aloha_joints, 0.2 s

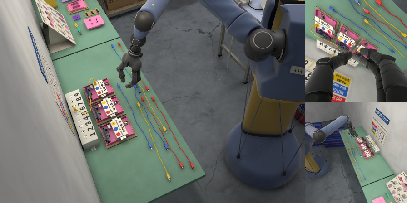R joints 61 138 -64 121 -69 4 21, 208 -896 253, 20 -32 -93, 50 85 -18, 19, tips 0 -22 177, 15 20 178, -15 21 178. Torso joints 607. Base. Camera 1211 -521 1375, -61 -15 -78, -14 99 -8
[1.068, 2.401, -1.111, 2.104, -1.208, 0.069, 0.363, 0.13, 0.000, -0.022, 0.177, 0.015, 0.020, 0.178, -0.015, 0.021, 0.178, 0.607, 0.000, 0.000, 0.000]

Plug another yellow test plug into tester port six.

[1.063, 2.391, -1.117, 2.080, -1.203, 0.068, 0.349, 0.12, 0.000, -0.021, 0.177, 0.015, 0.020, 0.178, -0.015, 0.020, 0.178, 0.607, 0.000, 0.000, 0.000]
